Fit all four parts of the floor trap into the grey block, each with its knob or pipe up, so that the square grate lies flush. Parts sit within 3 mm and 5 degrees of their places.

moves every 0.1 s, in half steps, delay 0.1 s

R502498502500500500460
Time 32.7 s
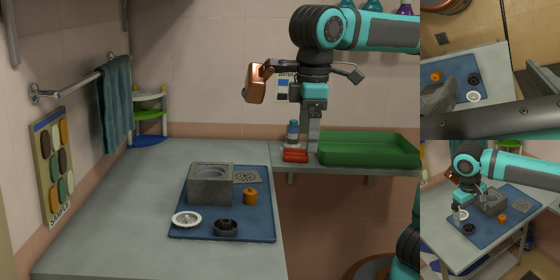C519 R552571455500600500491500400110

R495498507500500500460
R486498516500500500460
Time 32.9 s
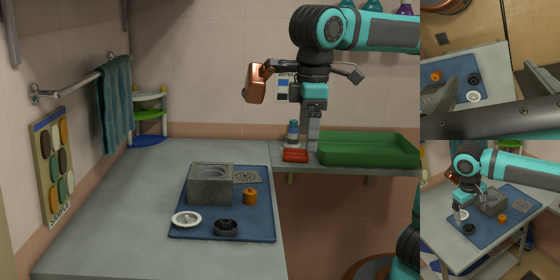C519 R551571455500600500491500400082

R465498534500502500463
R445500551500504500500
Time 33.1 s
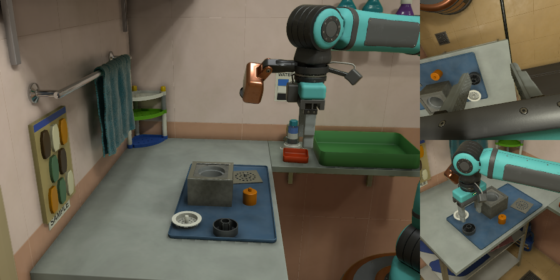C519 R550571456500600500491500400053

R424506569
R413514579500506500500
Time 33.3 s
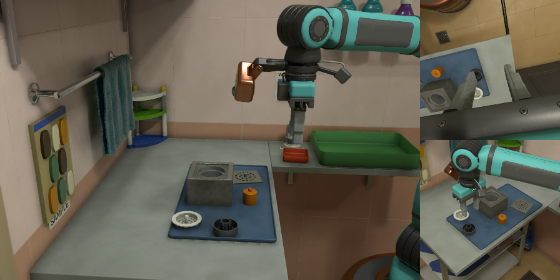C519 R545571460500600500490500401045

R409526583500506502500
R411540581500506502500
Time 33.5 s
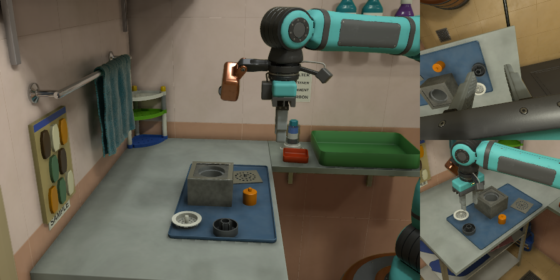C519 R537573467501600500488500401045

R415556578500506502500
R422572573
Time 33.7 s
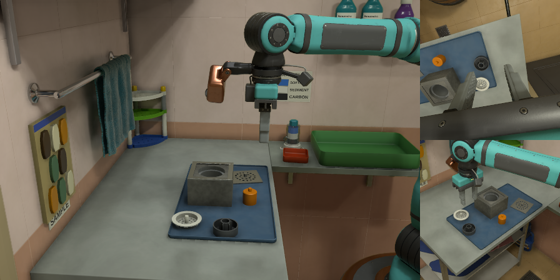C519 R529576474500600500487500401045

R429586563502506500500
R440598555502506500500
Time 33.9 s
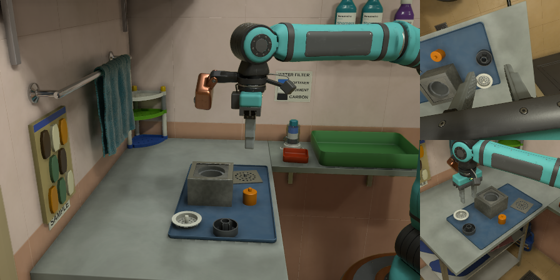C519 R522583480500600499485499401045

R452610544
R461616537500506502500
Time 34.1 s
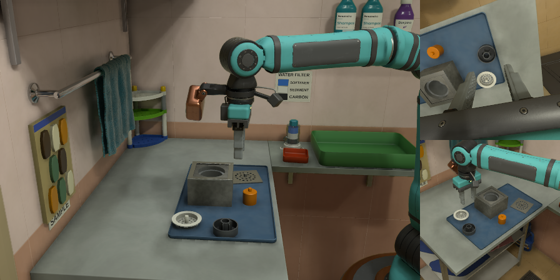C519 R517592484501600500483500401045

R470622528
R479624521500506502500
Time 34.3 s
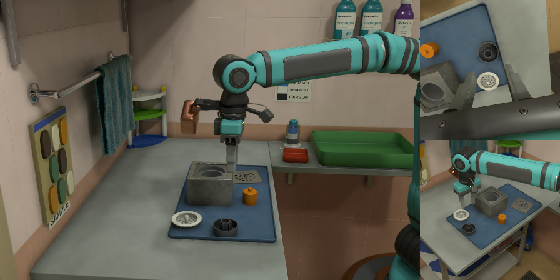C519 R514602487501600500482500402045

R486622514500506502500
R491616511
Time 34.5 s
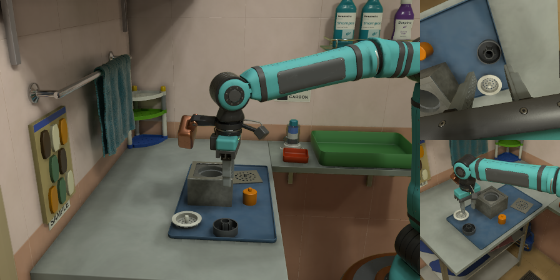C519 R512613489500600500480500402045

R495594507500504500500
R499570504
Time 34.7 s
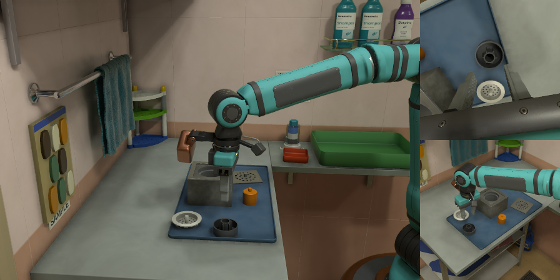C519 R511623490500600500479500402045

R502540502500502500500
R502518500
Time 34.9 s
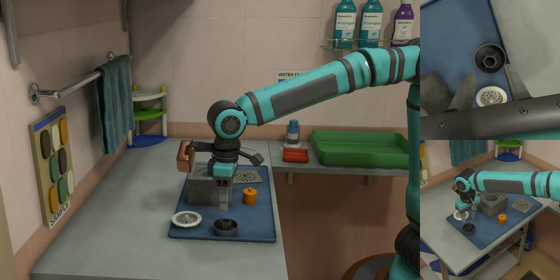C519 R510629490500600500478500402045

hold
hold
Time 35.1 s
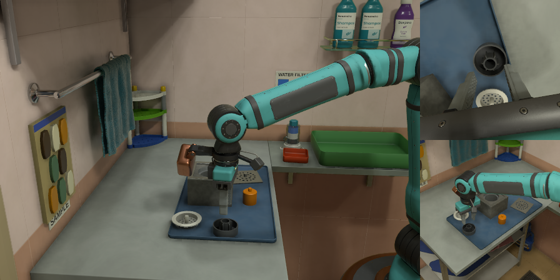C519 R510631490500600500478500403045

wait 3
R504496503
hold
hold
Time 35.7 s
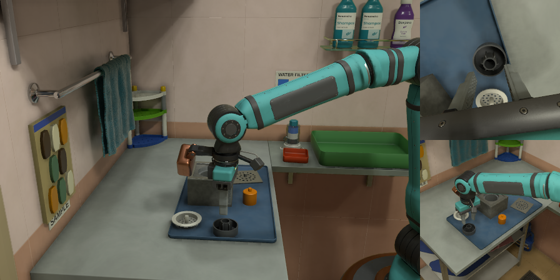C519 R510631490500600500478500403045

hold
hold
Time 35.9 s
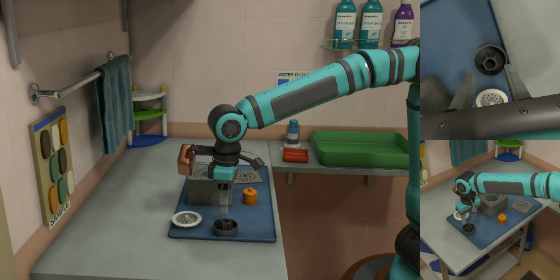C519 R511630490500600500478500403045

R502508500
R502520500
R502532500
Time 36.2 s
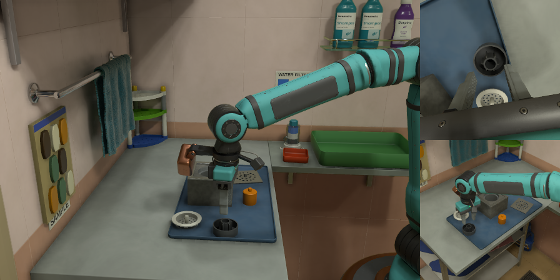C519 R511631490500600500478500403045

R502538500
R502536500
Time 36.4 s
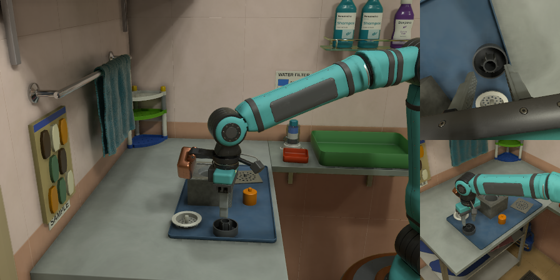C519 R511633490500600500478500403045

R502532500500500502500
R502526500
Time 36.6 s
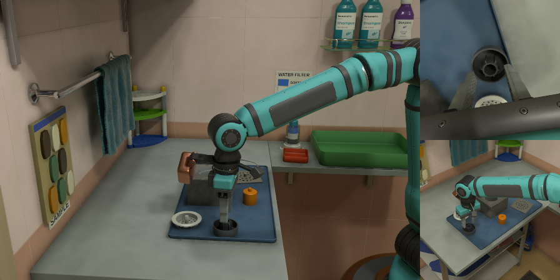C519 R511637490500600500478500403045

R502522502
R502514502
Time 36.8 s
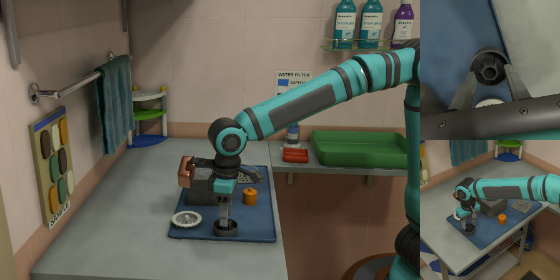C519 R511640490500600500478500403045

hold
R502500500
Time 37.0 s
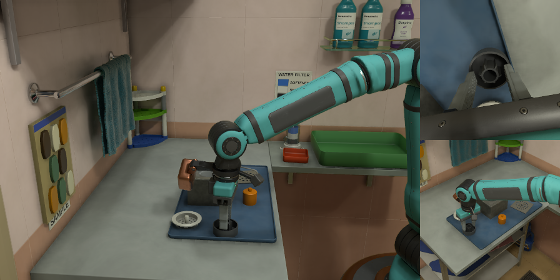C519 R511642490500600500478500403045

hold
hold
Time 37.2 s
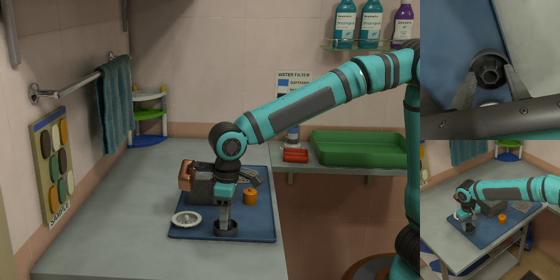C519 R511642490499600500478500403045

R502498502500500500460
R502496502500500500460
R502496502500500500461
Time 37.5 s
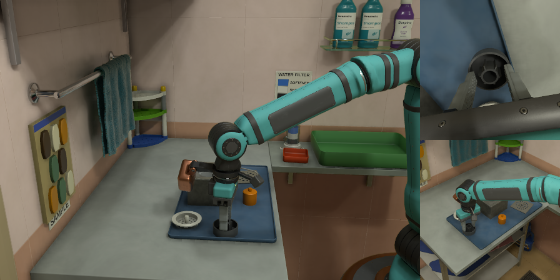C519 R511642490500600500478500403039

hold
R502498500
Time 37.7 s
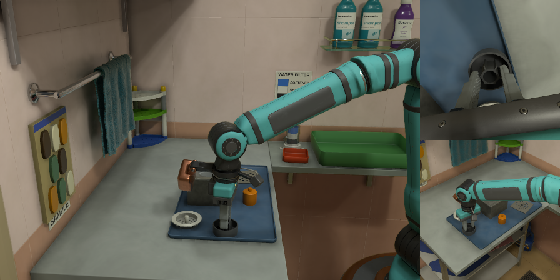C519 R511642490500600500478500403033

hold
R502490500
R502476500
R501450504
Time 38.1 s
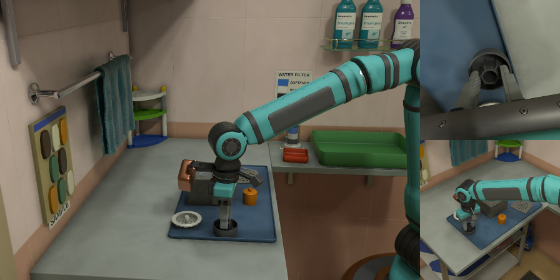C519 R511641490500600500478500403033

R501422510
R497402526
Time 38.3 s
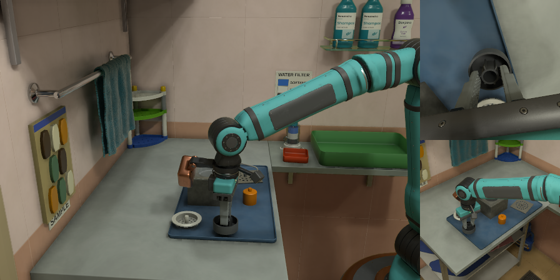C519 R511637490500600500478500403033

R494392546
R491400571
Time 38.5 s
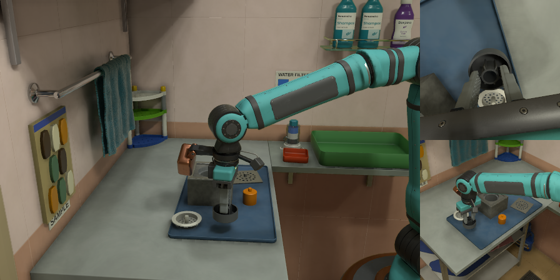C519 R510629492499600500478500403033

R486418595
R483442615
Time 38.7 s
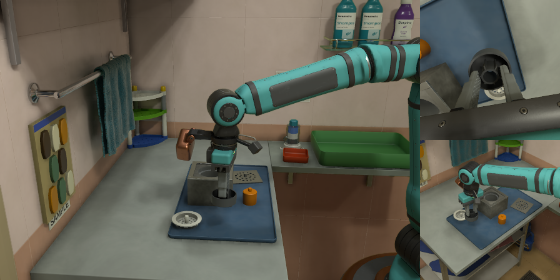C519 R509620498500600499478499403033

R479466626
R479482630
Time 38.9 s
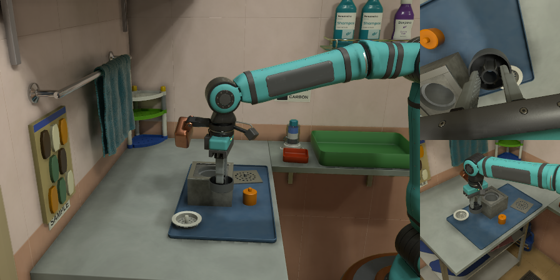C519 R507616508500600499478499403033

R481494633
R481498629
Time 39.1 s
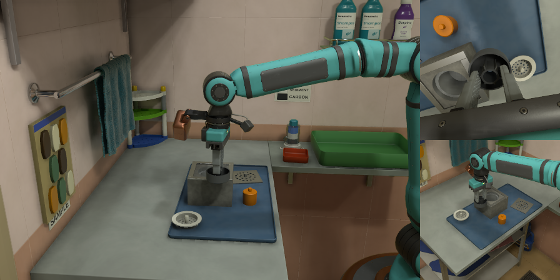C519 R506614519500600499478499403033

R482502623
R485506601
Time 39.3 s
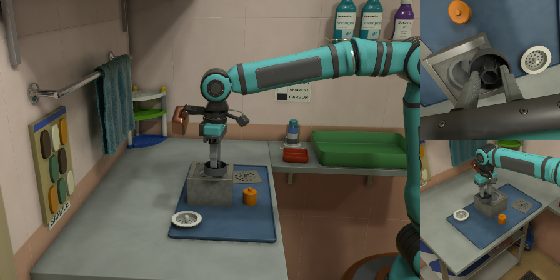C519 R504614530500600499478499403033

R488510575
R494508544502498500500
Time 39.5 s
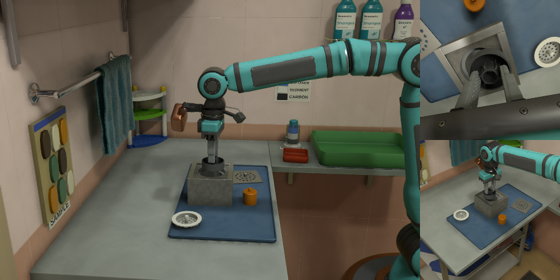C519 R502615539500600499478499403033

R497504522
hold
